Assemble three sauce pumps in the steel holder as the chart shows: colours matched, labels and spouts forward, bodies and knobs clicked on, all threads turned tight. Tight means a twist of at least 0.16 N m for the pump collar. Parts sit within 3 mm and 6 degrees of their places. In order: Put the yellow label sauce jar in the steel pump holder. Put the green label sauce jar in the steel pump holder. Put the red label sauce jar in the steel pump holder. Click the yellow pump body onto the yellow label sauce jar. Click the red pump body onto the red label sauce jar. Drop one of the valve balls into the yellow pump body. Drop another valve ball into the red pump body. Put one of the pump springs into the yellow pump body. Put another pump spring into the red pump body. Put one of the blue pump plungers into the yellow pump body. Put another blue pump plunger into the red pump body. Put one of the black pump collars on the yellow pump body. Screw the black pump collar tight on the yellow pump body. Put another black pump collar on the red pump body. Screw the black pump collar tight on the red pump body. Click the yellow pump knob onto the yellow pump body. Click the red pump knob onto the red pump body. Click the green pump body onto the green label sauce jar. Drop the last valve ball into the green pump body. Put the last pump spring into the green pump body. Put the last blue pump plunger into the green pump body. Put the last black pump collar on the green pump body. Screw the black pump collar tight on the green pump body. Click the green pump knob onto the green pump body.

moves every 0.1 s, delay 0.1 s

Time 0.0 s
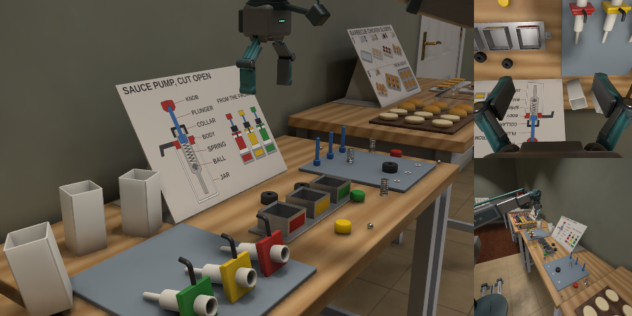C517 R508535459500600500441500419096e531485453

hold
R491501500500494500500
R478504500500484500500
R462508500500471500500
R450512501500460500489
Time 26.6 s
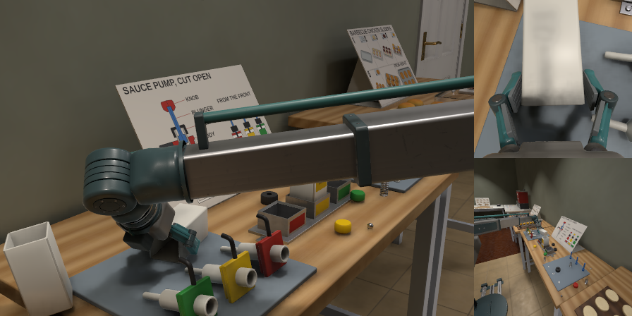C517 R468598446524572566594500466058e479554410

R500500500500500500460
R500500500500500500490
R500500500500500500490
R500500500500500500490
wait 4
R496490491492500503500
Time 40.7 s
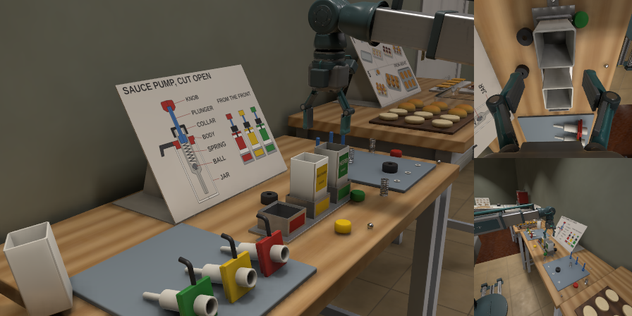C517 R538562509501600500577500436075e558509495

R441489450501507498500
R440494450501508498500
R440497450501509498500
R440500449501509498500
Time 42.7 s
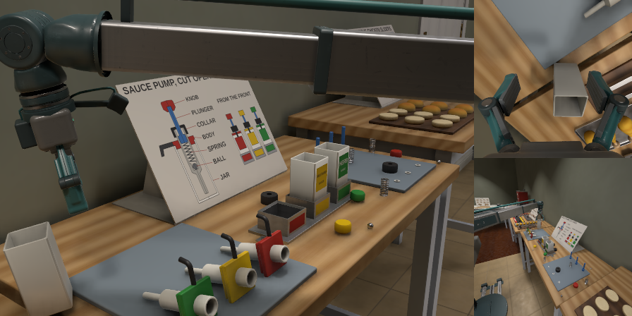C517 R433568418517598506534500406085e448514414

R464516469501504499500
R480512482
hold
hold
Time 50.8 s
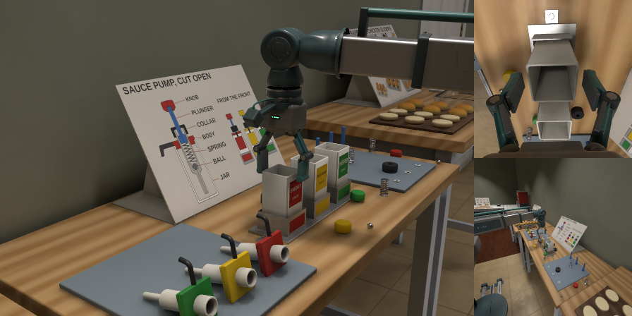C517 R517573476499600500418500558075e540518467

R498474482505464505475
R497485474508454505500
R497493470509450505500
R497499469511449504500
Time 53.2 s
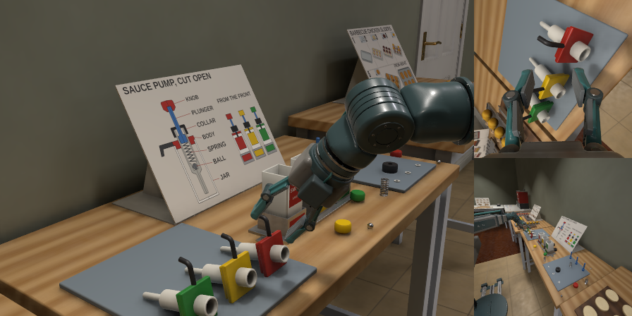C517 R510579422448575540584555506050e565535402

R495513473533463486500
R495515473534464485500
R494517474534466485500
R493519479531470486500
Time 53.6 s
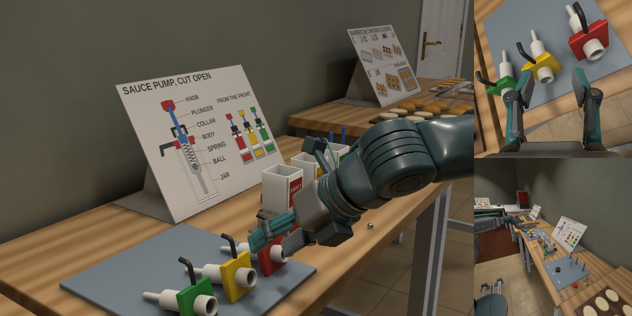C517 R509584412441567545575525561050e566543391

R493520485527475488500
R495514491517484493500
hold
hold
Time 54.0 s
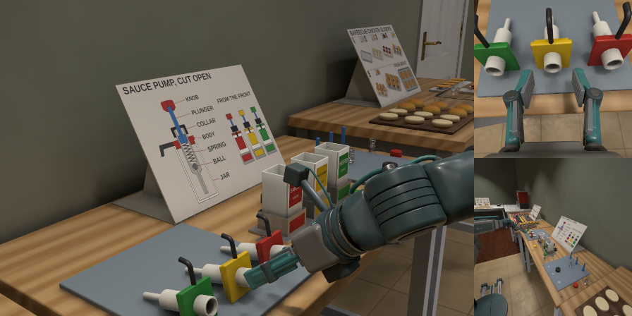C517 R507589408437562547560500580050e566550387

R500500500
hold
R499501501
R495505505500500499500
R490510508
R487513510
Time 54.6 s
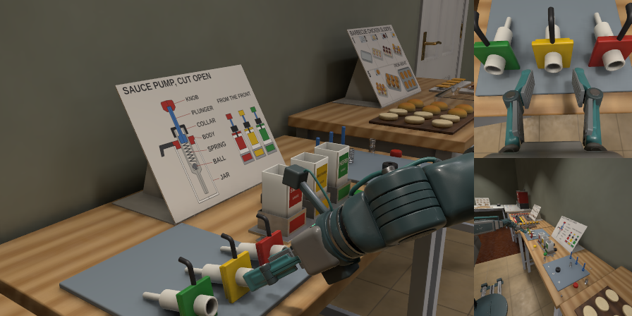C517 R506590409437562547560500580050e565551388

R488512510
R491509507
R494506505
hold
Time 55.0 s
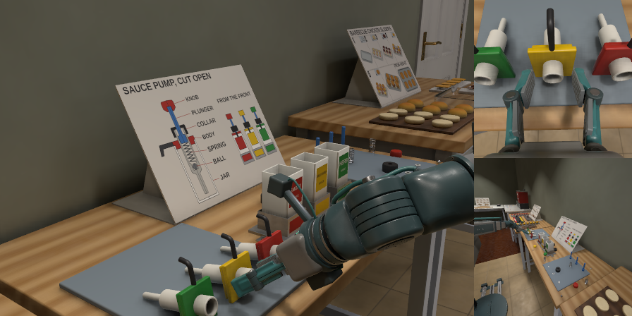C517 R502594412437562547560500580050e561554390

hold
hold
R500500500500500500460
R500500500500500500460
R500500500500500500460
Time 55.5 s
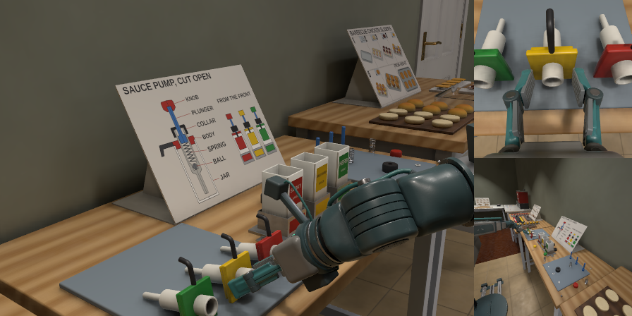C517 R501595412437562547560500580049e561554390

R500500500500500500460
R500500500500500500464
hold
hold
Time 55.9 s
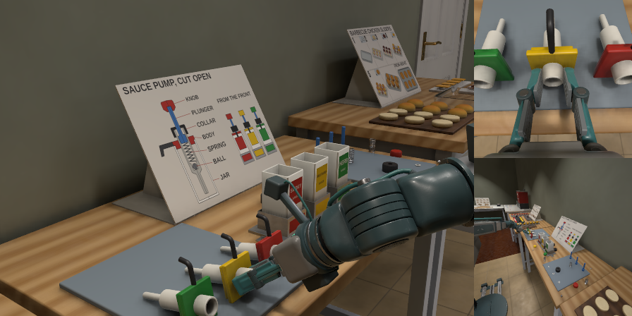C517 R501595412437562547560500580026e561554390

hold
hold
hold
R500485501496504502500
R501468503490509504500
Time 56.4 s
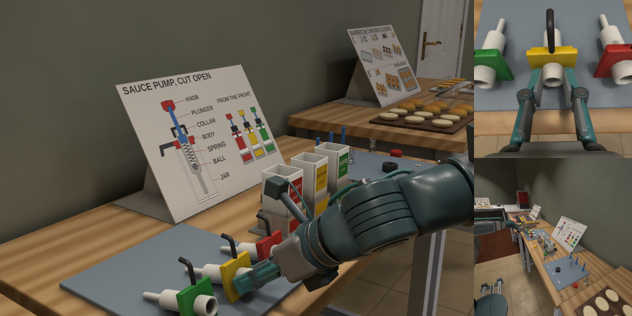C517 R501594412437562547561501579026e561553390

R504449509481517509500
R507440516474525513500
R510439525470530516500
R512443532468533517500
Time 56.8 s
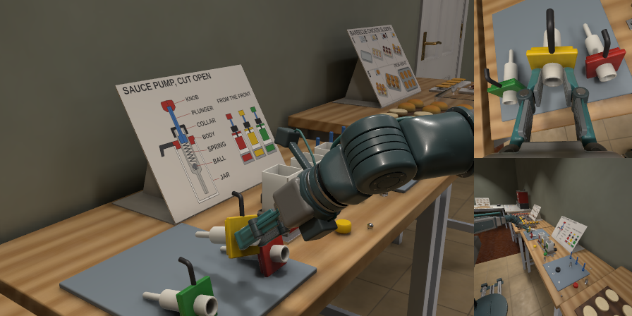C517 R503574417441568544577530556026e561534396

R514450537468534517500
R515455541469535516500
R516460543470536515500
R516464544470537515500
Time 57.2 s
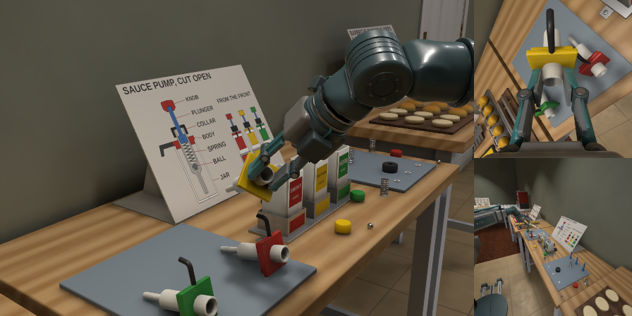C517 R508557431446574540581558502026e564518409

R517467546471538514500
R518470547471539513500
R519473548472539513500
R519475549473540512500
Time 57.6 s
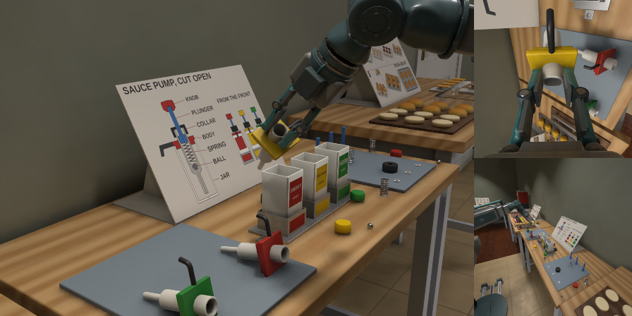C517 R515546448452580536558560445026e566506425

R519477551474540512500
R519479552474541511500
R521482554475542511500
R522484556475542510500
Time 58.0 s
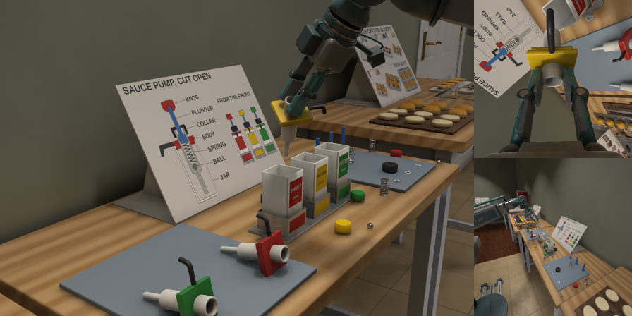C517 R521538467457585531512540409026e569497442

R523488560476543509500
R523494562477542508500
R522505558480540507500
R519518549483535506500
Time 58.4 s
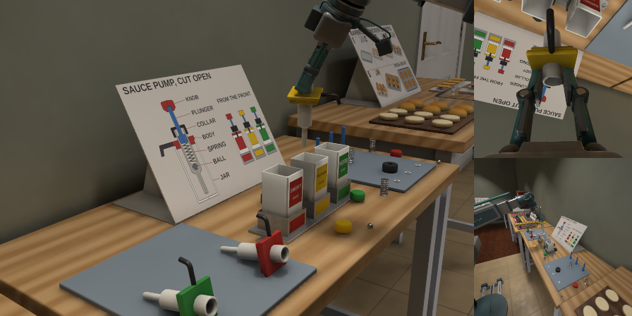C517 R529536489464589526461511409026e571493463

R512533532489525504500
R506544515494514502500
R502550504
R501551500
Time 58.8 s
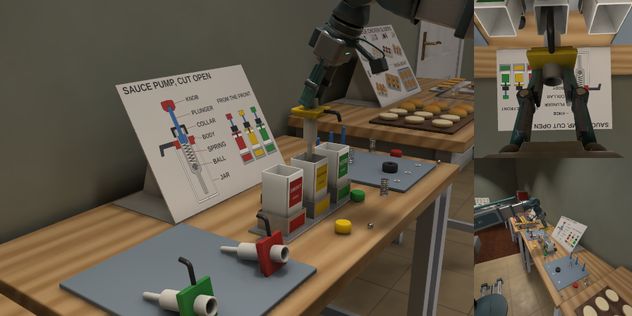C517 R532550497466591525440500420026e572504470

R501543500
R500533499
R500519499
hold
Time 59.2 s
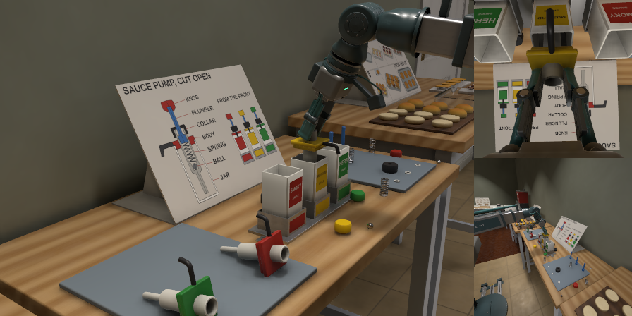C517 R532563497466591525440500420026e573514470

hold
hold
R500504500
R500510501
R500514501
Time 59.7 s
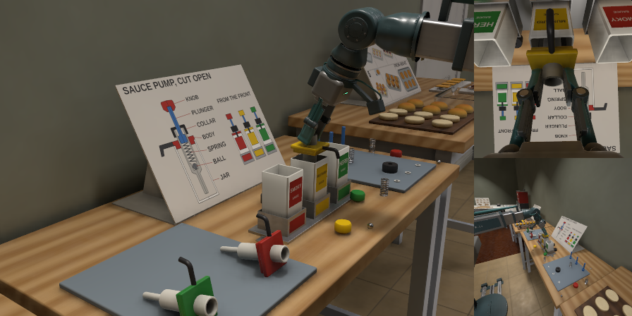C517 R532564497466591525441500420026e573515470

R500515501
R500514500
R500512500
R500511500
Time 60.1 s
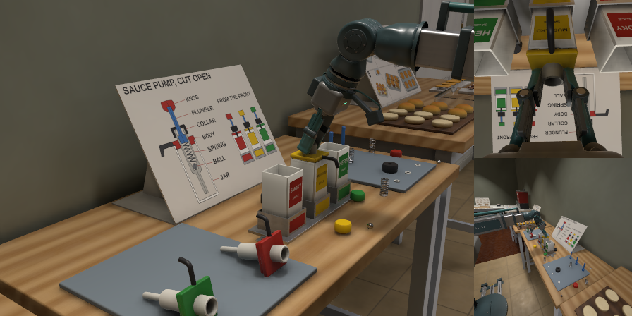C517 R532569497466591525441500420026e573519470

R500512500
R500511500
R500509500
R500504500
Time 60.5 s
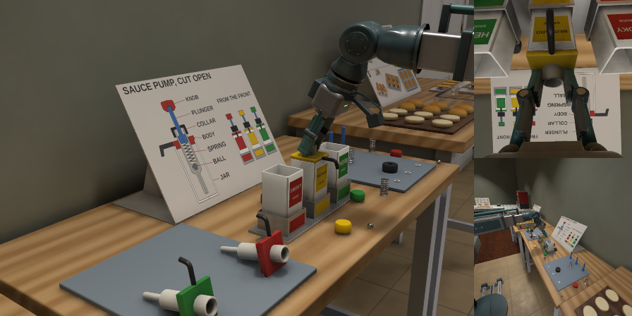C517 R532569497465590525441500420026e573520470

R500499500
R500495500
R500493500
hold
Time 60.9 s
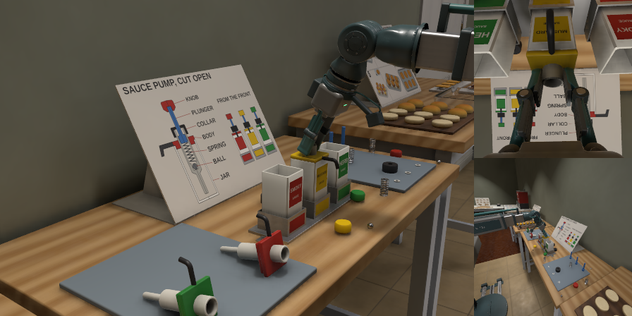C517 R532569497466591525441500420026e573519470

hold
R500499500
hold
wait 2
R500503500
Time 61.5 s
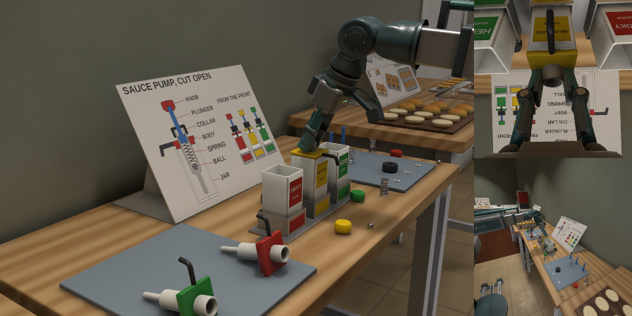C517 R532567497466591525441500420026e573518470

R500506500500500500519
R500506500
hold
hold
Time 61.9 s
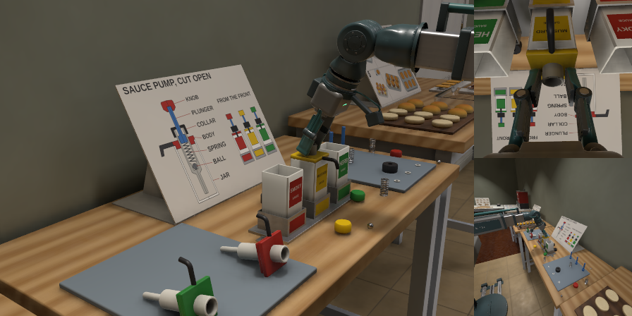C517 R532569497466591525441500420043e573519470

hold
hold
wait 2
R505486497
R510473493
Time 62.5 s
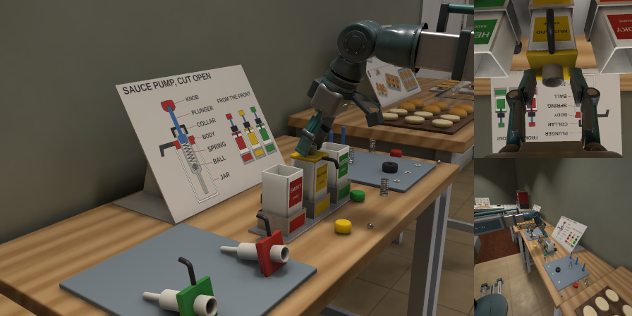C517 R533568497466591525441500420045e573519470

R511468492
R509473493
R504484497
hold
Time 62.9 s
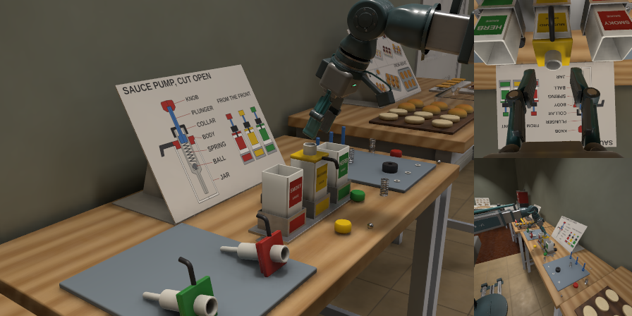C517 R536559494466591525441500420045e576512468

hold
R500500500
hold
B500499500
B500490500
B500476500
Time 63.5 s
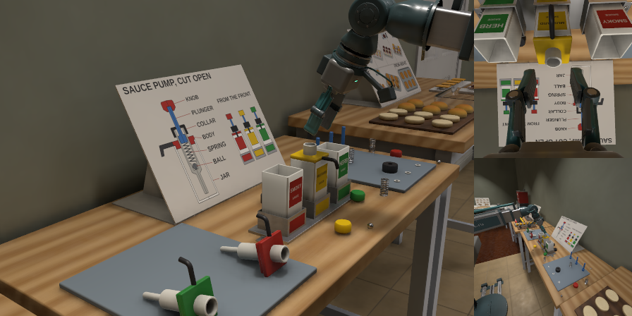C517 R536558494466591525441500420045e576510468

B500465500
B499464500
B499473500
hold
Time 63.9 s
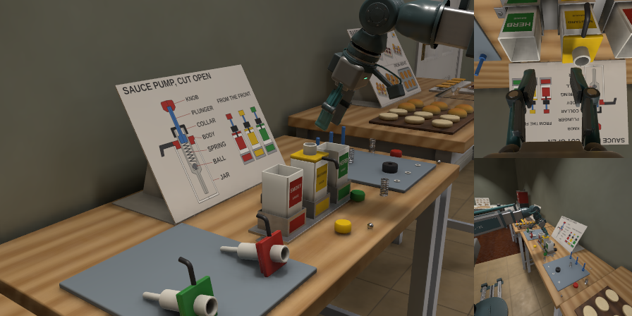C517 R545558506466591525441500420045e586510480

hold
hold
hold
hold
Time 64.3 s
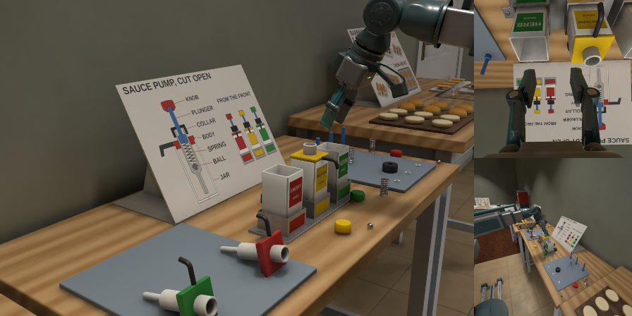C517 R545558506466591525441500420045e586510480

hold
hold
hold
R497502487504491499500
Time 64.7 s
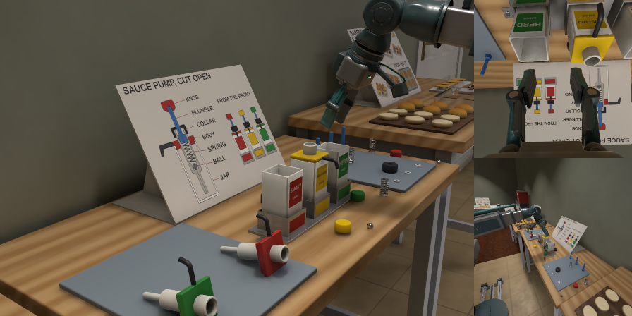C517 R545558507466591525441500420045e586510480

R493503473510480497500
R490507459516469495500
R488509453520462493505
R488512451522458492500
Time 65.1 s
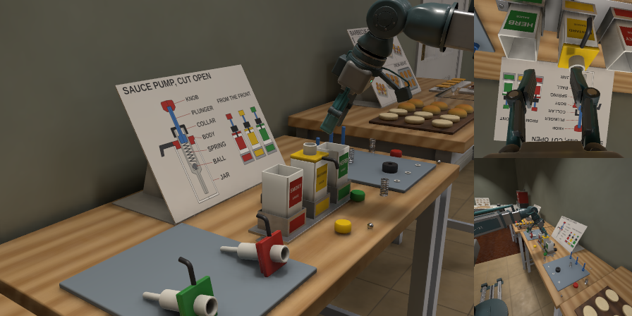C517 R543559497463589528464513408045e586513468

R488512451524457491500
R488512453525457490500
R488512454525458489500
R488512456526459489500
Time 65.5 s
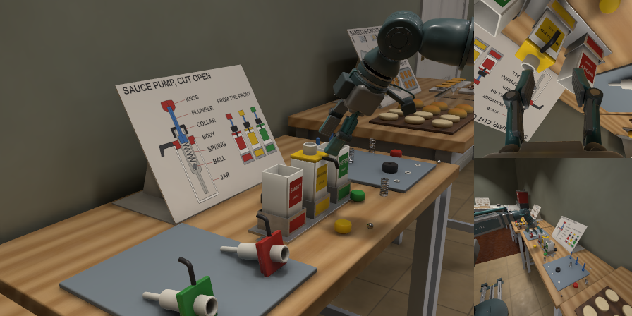C517 R539564479457584533517543411050e587519451

R488512457526459489500
R489512457527460488500
R488512458528460487500
R488513458529461487500
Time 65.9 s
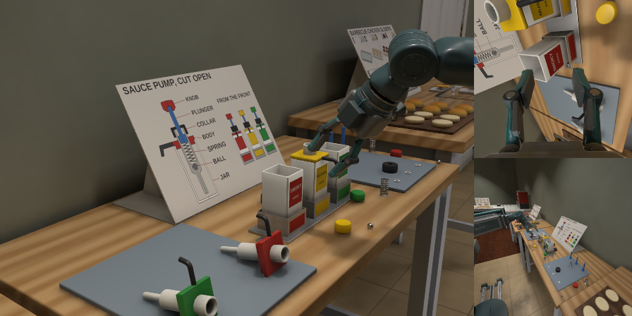C517 R535568464451579537561561450050e587525437

R488514458530462487500
R488515458530463486500
R487516457531464485500
R485517457532464485500
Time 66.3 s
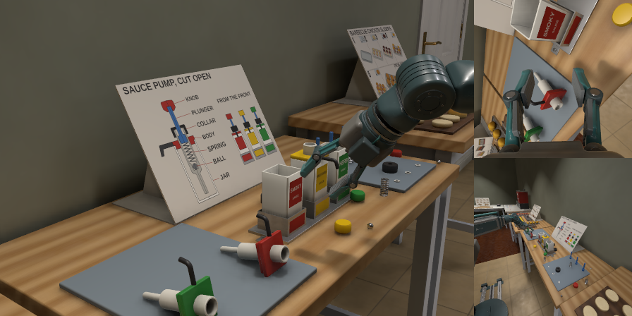C517 R531573448445573541582557508050e586532423

R485520457532465484500
R483524457533466484500
R482528459532468484500
R483530469528473486500
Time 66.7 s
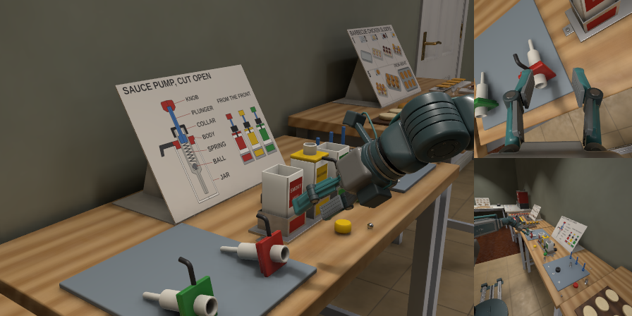C517 R525581433440566545575527561050e583542409

R485528481521480489500
R491519492512488493500
R496509498505495497500
hold
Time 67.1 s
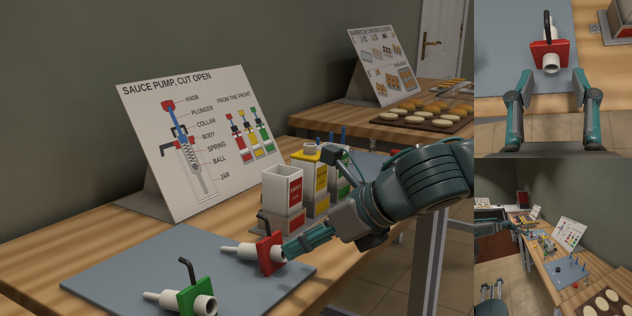C517 R520589426437562547560501580050e580549404

R500500500500500500500
R500500500
R499501501
R495505504
R490509508
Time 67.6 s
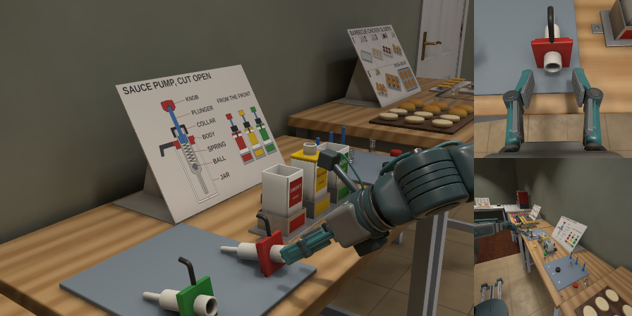C517 R520590426437562547560500580050e580550404

R487511510
R487511509
R491509506
R494506504
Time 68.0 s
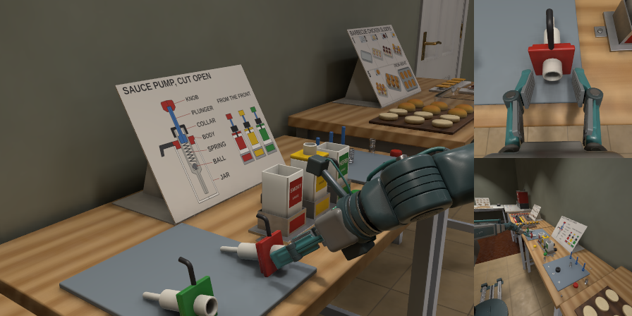C517 R516594429437562547560500580050e575553407

R497503503
R499501501
hold
R500500500500500500460
